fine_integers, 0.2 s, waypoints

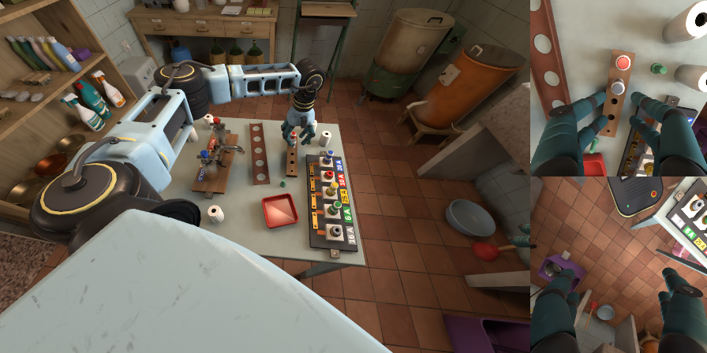R 388 -321 254, 0 0 -100, 38 93 0, 112, tips 19 -66 131, 19 66 131, -19 66 131, -19 -66 131. L 554 214 79, 0 0 -100, 64 -77 0, 31, tips 18 24 131, 19 -24 131, -19 -23 131, -19 23 131. Base. Head 35 57. Camera 111 39 542, 44 31 -84, 57 -82 0
38791,-32148,25432,-6024,-30823,23,11170,1855,-6586,13115,1857,6570,13121,-1857,6570,13121,-1857,-6571,13121,55378,21355,7870,-29510,-10754,67,3100,1848,2355,13106,1857,-2366,13145,-1857,-2315,13097,-1857,2329,13078,0,0,0,6105,9952

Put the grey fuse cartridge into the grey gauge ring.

38790,-32124,25440,-5927,-30838,-69,11170,1856,-6583,13116,1857,6567,13122,-1857,6567,13122,-1857,-6567,13122,55376,21468,7216,-29526,-10760,58,3074,1847,2414,13094,1857,-2390,13137,-1857,-2321,13071,-1857,2339,13072,101,-36,-1,6102,9952
